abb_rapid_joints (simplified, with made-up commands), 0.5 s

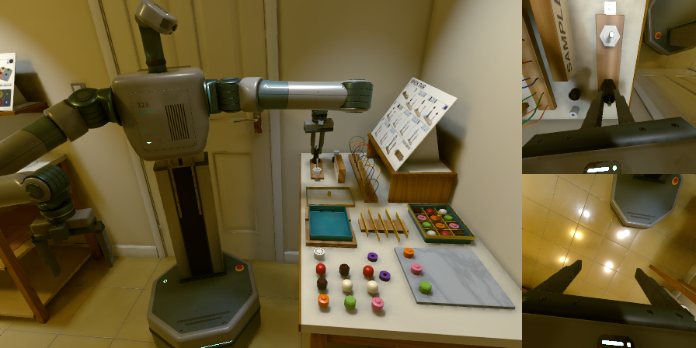R joints 61 50 -69 128 -105 100 -107, 465 -236 78, 0 0 -100, 0 100 0, 128. L joints 91 60 106 123 -79 -65 -13, -115 641 73, -19 2 -98, -13 -99 0, 25. Torso joints 725. Base. Camera 1152 160 635, -88 14 -45, 18 98 -6
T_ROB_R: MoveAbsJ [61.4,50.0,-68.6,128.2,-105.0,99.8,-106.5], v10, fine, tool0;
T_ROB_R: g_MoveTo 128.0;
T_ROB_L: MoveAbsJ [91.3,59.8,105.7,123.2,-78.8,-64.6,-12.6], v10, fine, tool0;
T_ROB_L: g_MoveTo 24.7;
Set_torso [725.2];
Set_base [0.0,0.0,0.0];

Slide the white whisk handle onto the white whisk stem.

T_ROB_L: MoveAbsJ [91.6,59.2,102.9,123.8,-80.6,-66.8,-12.0], v30, fine, tool0;
T_ROB_L: g_MoveTo 37.7;
